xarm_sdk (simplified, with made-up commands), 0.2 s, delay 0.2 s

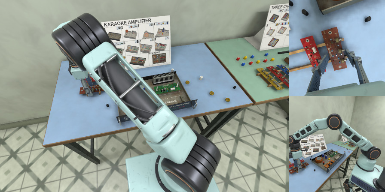R 553 332 30, 0 1 -100, -100 0 0, 70. Base. Camera -8 120 644, 58 -12 -81, -21 -98 0
arm.set_servo_cartesian([552.8, 332.1, 30.3, -179.9, 0.3, -90.2])
arm.set_gripper_position(429)
base.move(0.0, 0.0, 0.0)

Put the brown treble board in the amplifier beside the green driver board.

arm.set_servo_cartesian([552.8, 332.0, 30.3, -179.9, 0.4, -90.2])
arm.set_gripper_position(176)
base.move(0.1, 0.0, 0.0)
